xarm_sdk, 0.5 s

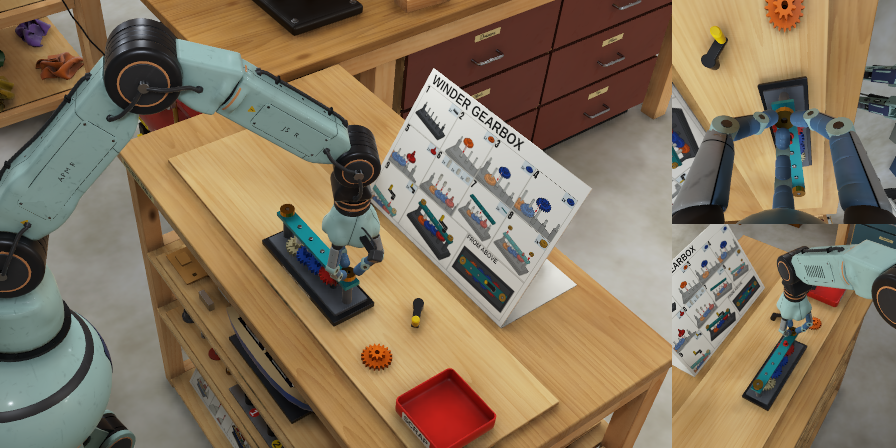R 437 -271 117, 0 1 -100, -69 73 1, 16, tips 0 -16 145, 13 10 145, -14 7 145. Base. Camera -288 -1022 1222, 49 53 -69, 75 -66 2
arm.set_servo_cartesian([436.7, -271.1, 116.6, 179.4, 0.4, -136.8])
arm.set_gripper_position(98)
arm.move_thumb(0.0, -16.4, 145.1)
arm.move_index(13.0, 9.7, 145.1)
arm.move_middle(-14.4, 6.6, 145.3)
base.move(0.0, 0.0, 0.0)

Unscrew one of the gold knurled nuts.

arm.set_servo_cartesian([435.5, -271.5, 112.1, 179.5, 0.1, -182.9])
arm.set_gripper_position(213)
arm.move_thumb(0.0, -24.4, 146.1)
arm.move_index(22.3, 12.7, 146.8)
arm.move_middle(-23.1, 13.0, 146.9)
base.move(-0.2, 0.2, 0.0)
